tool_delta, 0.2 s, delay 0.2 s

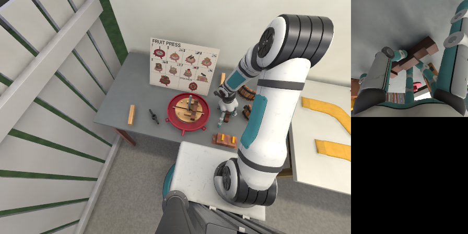R 336 818 419, 32 95 -3, 91 -31 -29, 26, tips 0 -22 147, 111 -36 131, 12 17 147, -12 17 147, -112 -37 130. Base. Camera 843, 0 91 42, 100 0 0

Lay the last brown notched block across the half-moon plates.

R501503492500500500480t500516491i490503508m494490493r507489493l509503508 B500500500
